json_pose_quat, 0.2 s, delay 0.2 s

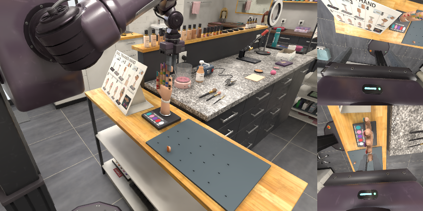R 571 -60 1141, -1 0 -100, 99 -14 -1, 16. L 443 246 1278, 0 0 -100, 0 -100 0, 110. Base. Camera -81 -623 1437, 61 61 -51, 71 -71 1
{"right": {"position": [0.571, -0.060, 1.141], "rotation": [0.001, -0.756, -0.655, 0.003], "gripper": 0.016}, "left": {"position": [0.443, 0.246, 1.278], "rotation": [0.001, 1.000, 0.000, -0.001], "gripper": 0.110}, "base": [0.000, 0.000, 0.000]}

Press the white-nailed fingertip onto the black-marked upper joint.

{"right": {"position": [0.571, -0.060, 1.122], "rotation": [0.000, -0.756, -0.655, 0.002], "gripper": 0.000}, "left": {"rotation": [0.000, 1.000, 0.000, -0.001]}}
